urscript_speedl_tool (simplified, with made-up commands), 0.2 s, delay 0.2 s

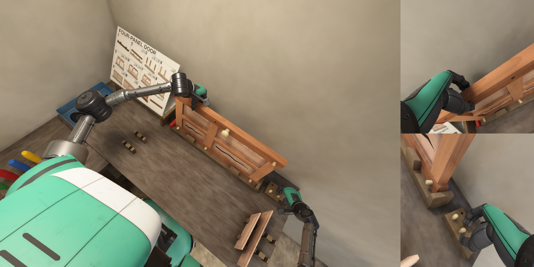R 519 906 165, 3 100 7, 12 -7 99, 29, tips 15 24 124, 24 68 125, 6 68 125, -10 40 60, -22 41 54. L 60 634 504, 1 100 1, -60 1 -80, 26, tips 12 -24 127, 23 -65 124, 6 -65 123, -10 -40 61, -21 -40 55. Base. Camera 964, 10 87 49, 99 -12 0

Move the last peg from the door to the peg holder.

right: speedl(in_tool([0.039, 0.002, -0.124, -0.42, -0.35, -0.21]), a=5)
right: rq_move(174)
right: set_thumb([0.000, 0.000, 0.000])
right: set_index([0.000, 0.000, 0.000])
right: set_middle([0.000, 0.000, 0.000])
right: set_ring([0.000, -0.001, 0.006])
right: set_little([-0.003, 0.001, 0.007])
left: speedl(in_tool([0.000, 0.000, 0.000, 0.00, 0.00, 0.00]), a=5)
left: rq_move(227)
left: set_thumb([0.000, 0.000, 0.000])
left: set_index([0.000, 0.000, 0.000])
left: set_middle([0.000, 0.000, 0.000])
left: set_ring([0.000, 0.000, 0.000])
left: set_little([0.000, 0.000, 0.000])
set_base([0.000, 0.000, 0.00])
